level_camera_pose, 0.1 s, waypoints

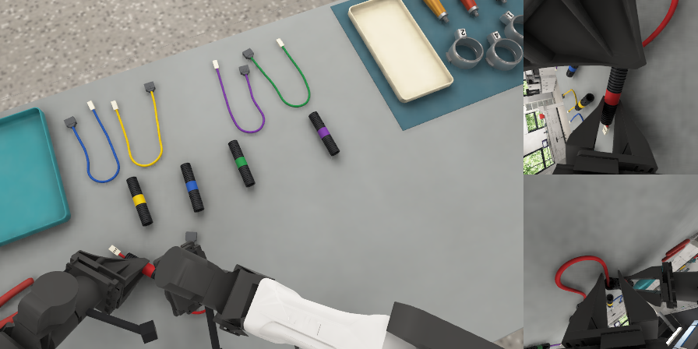R -147 742 35, -63 75 22, -72 -44 -54, 24. L -211 740 80, 33 65 69, -30 76 -57, 20. Camera 760, 1 94 33, 100 -1 0
R463685259437575522428456446024 L447685270533565569470576443020

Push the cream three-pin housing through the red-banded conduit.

L447685270532565568469576442015
